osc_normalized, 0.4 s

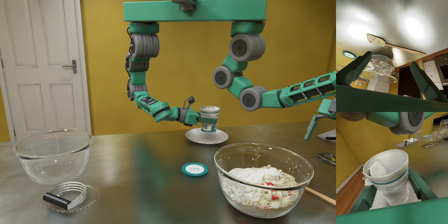R 44 109 101, -52 83 -20, 85 53 0, 68. L 305 513 142, 43 -33 -84, 62 79 0, 104. Base. Camera 1222 274 488, -91 -29 -29, -31 95 0

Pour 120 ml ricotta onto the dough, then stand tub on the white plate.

[0.003, -0.033, -0.175, 0.000, 0.000, 0.000, -0.14, 0.000, 0.000, 0.000, 0.000, 0.000, 0.000, -1.00, 0.000, 0.000, 0.000]
